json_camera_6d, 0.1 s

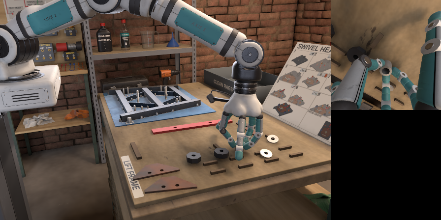R 211 95 790, -2 96 28, 100 1 4, 20, tips 0 -17 145, 110 -36 132, 11 15 146, -10 15 146, -110 -35 132. Base. Camera 394, -4 -94 -33
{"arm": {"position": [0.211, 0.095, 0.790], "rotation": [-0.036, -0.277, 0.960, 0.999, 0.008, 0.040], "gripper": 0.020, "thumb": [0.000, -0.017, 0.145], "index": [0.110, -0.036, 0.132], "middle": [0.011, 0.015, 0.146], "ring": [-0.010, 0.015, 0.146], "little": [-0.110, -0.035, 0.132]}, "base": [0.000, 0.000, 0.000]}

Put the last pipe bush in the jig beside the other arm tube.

{"arm": {"position": [0.211, 0.089, 0.789], "rotation": [-0.036, -0.276, 0.960, 0.999, 0.008, 0.040], "gripper": 0.005, "thumb": [0.000, 0.009, 0.127], "index": [0.105, -0.033, 0.136], "middle": [-0.004, -0.006, 0.130], "ring": [0.005, -0.006, 0.129], "little": [-0.104, -0.033, 0.137]}, "base": [0.000, 0.000, 0.000]}
